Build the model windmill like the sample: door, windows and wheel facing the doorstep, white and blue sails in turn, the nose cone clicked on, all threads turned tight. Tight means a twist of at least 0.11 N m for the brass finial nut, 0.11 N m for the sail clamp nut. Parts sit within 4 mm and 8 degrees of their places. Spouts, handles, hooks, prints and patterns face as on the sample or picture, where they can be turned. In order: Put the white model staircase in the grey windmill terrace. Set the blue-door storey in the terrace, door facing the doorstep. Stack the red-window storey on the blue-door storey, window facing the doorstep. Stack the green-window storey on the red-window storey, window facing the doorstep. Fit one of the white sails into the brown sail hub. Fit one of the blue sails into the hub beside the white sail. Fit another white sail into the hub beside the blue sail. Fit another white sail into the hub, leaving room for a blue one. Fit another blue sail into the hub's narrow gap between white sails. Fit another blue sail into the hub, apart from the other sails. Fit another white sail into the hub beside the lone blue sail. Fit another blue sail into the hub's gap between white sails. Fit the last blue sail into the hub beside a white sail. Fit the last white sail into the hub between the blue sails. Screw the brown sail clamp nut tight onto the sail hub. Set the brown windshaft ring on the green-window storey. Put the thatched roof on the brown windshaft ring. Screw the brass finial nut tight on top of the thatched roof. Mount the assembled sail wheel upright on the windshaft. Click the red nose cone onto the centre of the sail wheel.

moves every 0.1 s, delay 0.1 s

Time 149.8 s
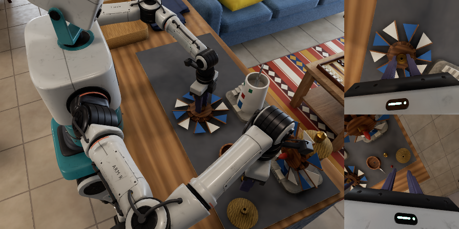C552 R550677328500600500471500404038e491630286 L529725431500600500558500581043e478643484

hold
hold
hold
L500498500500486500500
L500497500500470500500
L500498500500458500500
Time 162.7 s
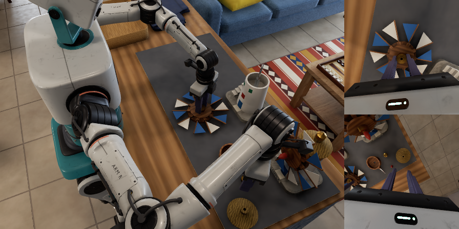C552 R550677328500600500471500404038e491630286 L529726431500600500559500581043e478643484

hold
hold
hold
L500498500500486500500
L500497500500471500500
L500498500500459500500e500494500
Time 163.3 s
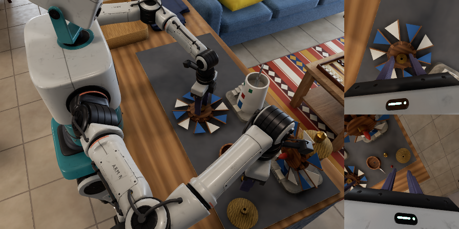C552 R550677328500600500470500404038e491630286 L529726431500600500546500589052e478643484

L500499500500450500500
L500499500500447500500
L500500500500446500500
L500500500500446500500e500497500
L499500500500446500500
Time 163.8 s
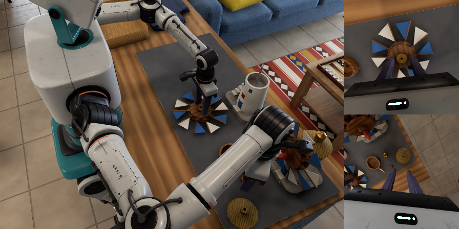C552 R550677328500600500471500404038e491630286 L529725431500600500453500588052e478642484

L500500500500446500500
L500500500500446500500e501496499
L500500500500446500500
L500500500500446500500
L500500500500446501500e501498499
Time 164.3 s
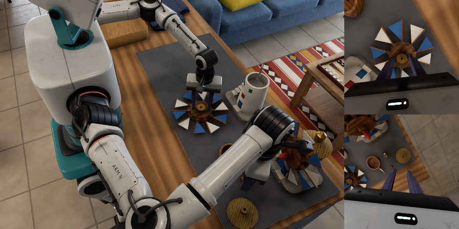C552 R550677328500600500470500404038e491630286 L529725431500600500400500504052e478640484

L500500500500446501500
Re500500500 L500500500500447500500e500496498
L500501500500447500500
L500500500500446500500
L499500500500446500500e501496498
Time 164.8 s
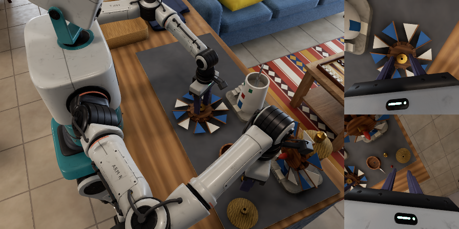C552 R550677328500600500470500404038e491630286 L529725431500600500446500416052e478639484

L500500500500446500500
L500500499500446500500
L500500500500446500500e500497499
L500500500500446500500
L500500500500446500500e500494498
